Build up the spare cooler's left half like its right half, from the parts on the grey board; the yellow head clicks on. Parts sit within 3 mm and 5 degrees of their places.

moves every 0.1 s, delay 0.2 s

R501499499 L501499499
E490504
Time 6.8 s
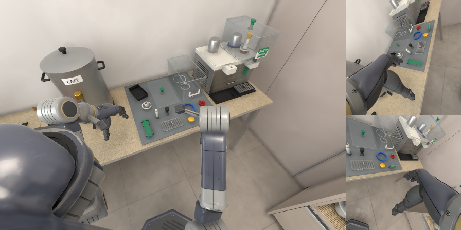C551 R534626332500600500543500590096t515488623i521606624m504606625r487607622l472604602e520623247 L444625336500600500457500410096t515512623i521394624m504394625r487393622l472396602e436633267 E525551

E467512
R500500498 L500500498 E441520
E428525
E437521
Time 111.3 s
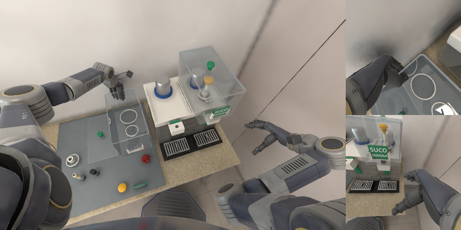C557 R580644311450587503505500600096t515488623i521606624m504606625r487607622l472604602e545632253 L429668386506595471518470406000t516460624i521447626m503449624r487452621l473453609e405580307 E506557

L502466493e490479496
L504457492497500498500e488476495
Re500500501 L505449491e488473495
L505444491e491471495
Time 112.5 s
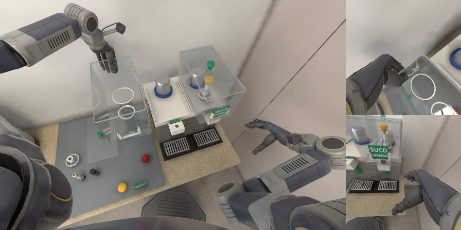C557 R580643311450587503505500600096t515488623i521606624m504606625r487607622l472604602e545632254 L437612383508596471517471406000t516460624i521447626m503449624r487452621l473453609e397549304 E506557

L542470513497500498500e534489520
L547478513
L550487511
L551496509498501499500
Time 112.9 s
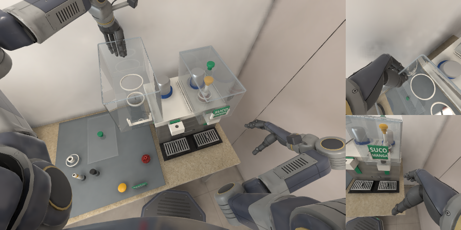C557 R580643311450587503505500600096t515488623i521606624m504606625r487607622l472604602e545632253 L452596388509596472515471406000t516460624i521447626m503449624r487452621l473453609e408542311 E506557

L547505506t505454468m502507497r502508496e537504515
Re500500502 L540511504e531506512
L530517502
L520522501
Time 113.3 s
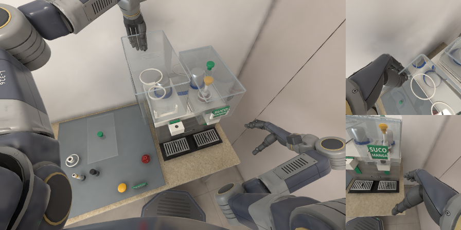C557 R580644310450587502505500600096t515488623i521606624m504606625r487607622l472604602e545632252 L473595393509596472514471405000t516460624i521447626m503448624r487452621l473453609e424543318 E506557

L510524500
L503525498
L500522497
L499518497
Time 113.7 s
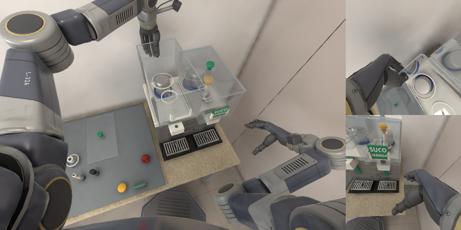C557 R580644310450587503505500600096t515488623i521606624m504606625r487607622l472604602e545632253 L483605394508596472515471405000t516460624i521447626m505448625r487452621l473453609e432548322 E506557

L499513498
L499508498e502503499
Re500500502 L500503498
hold
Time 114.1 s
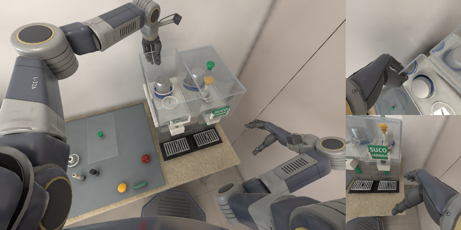C557 R580643310450587503505500600096t515488623i521606624m504606625r487607622l472604602e545632253 L484614394509596472515471405000t516460624i521447626m505448625r487452621l473453609e432553322 E506557

Lt504454468r502509495
hold
hold
Lr504510495
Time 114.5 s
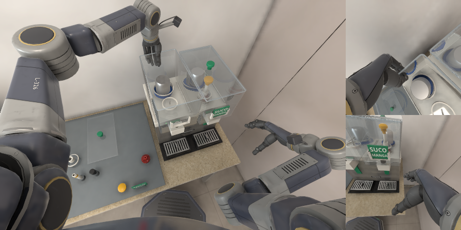C557 R580643310450587503505500600096t515488623i521606624m504606625r487607622l472604602e545632253 L484615394509596472515471405000t516460624i521447626m505448625r487452621l473453609e431553322 E506557

hold
L498498496
Lt503454468r500507496
Li497534479r499505496
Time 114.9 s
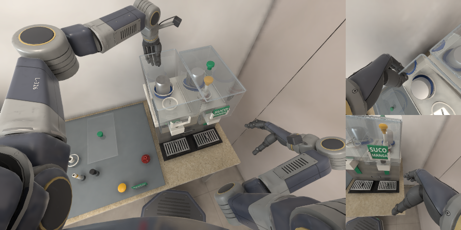C557 R580643310450587503505500600096t515488623i521606624m504606625r487607622l472604602e545632253 L484615394509596472515471405000t516460624i521447626m505448625r489452621l473453609e432553322 E506557

hold
Lr501508496
hold
hold
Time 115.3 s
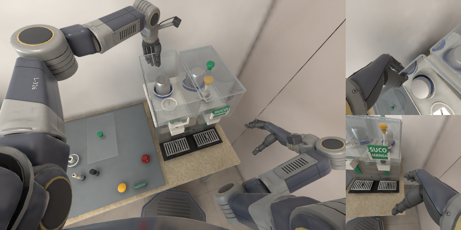C557 R580643310450587503505500600096t515488623i521606624m504606625r487607622l472604602e545632253 L483616394509596472515471405000t515460624i521447626m505448625r487451621l473453609e431553322 E506557

L499498499496499498500r503510495
L498498502495499498500
L498498503495500498500
L497498504495500498500m500507497r501507496
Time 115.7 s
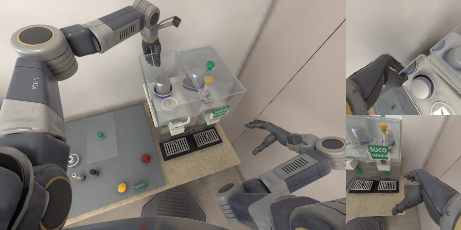C557 R580643310450587503505500600096t515488623i521606624m504606625r487607622l472604602e545632253 L483616394509595471515470406000t515460624i521447626m505448625r487452621l473453609e431553322 E506557

L497499503494500498500
L498499502494500499500
L498500501495499499500
L498502500
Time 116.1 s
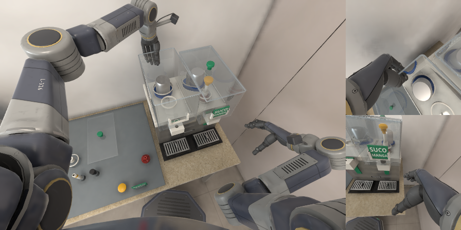C557 R580643310450587503505500600096t515488623i521606624m504606625r487607622l472604602e545632253 L482616396511594467514466407000t515460624i521447626m504448625r488452621l473453609e435555323 E506557

L499503497497500499500
L499502495
L500500494
L501499493498500499500
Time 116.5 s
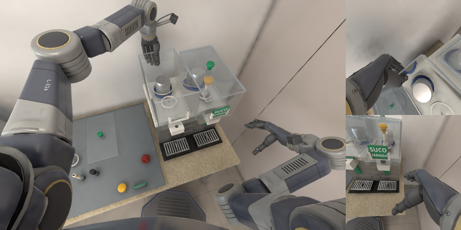C557 R580643310450587503505500600096t515488623i521606624m504606625r487607622l472604602e545632253 L482618397512593465515463408000t515460624i521447626m504448625r488451621l473453609e437556323 E506557

L501498492499500500500e494496499
Re500499502 L500498492500500500500e492494498
L501498493501500500500e493496498
Re500503506 L501500494501500501500
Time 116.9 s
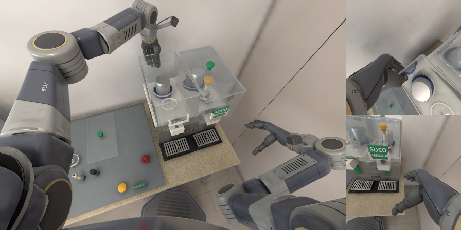C557 R580645310450587502505500600096t515488623i521606624m504606625r487607622l472604602e545632252 L483620395511593466515465408000t515460624i521447626m504448625r488451621l473453609e435557323 E506557

L501500495501500501500e498499498
Re500504505 L500503495501500501500
L500499497501500500500e498498498
Re500505506 L499501496500500500500
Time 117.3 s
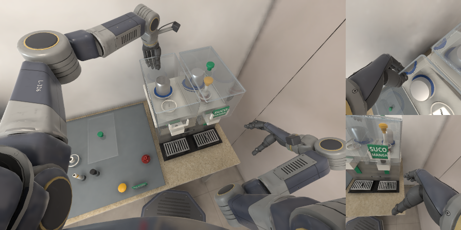C557 R580645310450587502505500600096t515488623i521606624m504606625r487607622l472604602e545632252 L483621394509595472515471406000t515460624i521447626m504448625r488451621l473453609e431556322 E506557

L500498498500500500500e501498499
Re500503505 L500500498499500500500
L500498498
hold
